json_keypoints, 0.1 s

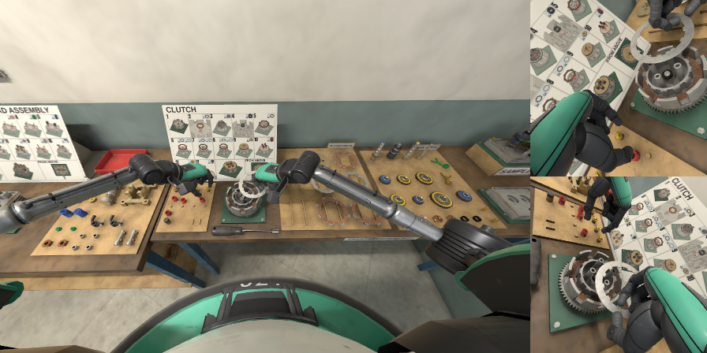R 418 -21 93, 4 2 -100, 65 76 5, 2, tips 18 33 106, 19 57 108, 6 44 67, -10 42 60, -22 40 54. L 446 192 79, -1 0 -100, -80 60 1, 20, tips 15 -22 125, 15 -71 126, 6 -43 74, -10 -40 66, -22 -39 60. Base. Head -3 51. Camera 80 -4 595, 62 -3 -78, -5 -100 0
{"right": {"points": [412.7, -23.3, 212.7, 410.9, -29.0, 92.3, 425.3, -12.4, 93.3], "thumb": [18.0, 33.5, 106.4], "index": [18.7, 57.3, 108.0], "middle": [6.4, 43.7, 67.2], "ring": [-9.8, 41.7, 59.7], "little": [-21.6, 40.0, 54.4]}, "left": {"points": [447.3, 192.1, 198.6, 429.7, 204.1, 78.7, 461.9, 179.7, 78.4], "thumb": [15.0, -21.9, 124.7], "index": [15.4, -71.3, 125.9], "middle": [6.0, -43.4, 73.9], "ring": [-10.1, -39.9, 66.4], "little": [-21.8, -38.7, 60.0]}, "base": [0.0, 0.0, 0.000], "head": [-0.051, 0.888]}

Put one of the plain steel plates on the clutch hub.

{"right": {"points": [404.2, 4.0, 209.5, 402.4, -0.6, 89.2, 413.5, 16.0, 90.0], "thumb": [18.5, 36.0, 104.8], "index": [19.8, 51.9, 104.1], "middle": [6.4, 43.7, 67.0], "ring": [-9.9, 41.8, 59.5], "little": [-21.2, 40.0, 54.9]}, "left": {"points": [447.1, 192.2, 198.7, 429.6, 204.1, 78.8, 461.8, 179.7, 78.5], "thumb": [15.1, -21.9, 124.7], "index": [15.2, -71.5, 125.8], "middle": [5.9, -43.3, 73.9], "ring": [-10.1, -39.7, 65.7], "little": [-21.5, -38.6, 60.0]}, "base": [0.1, 0.1, 0.000], "head": [-0.053, 0.886]}
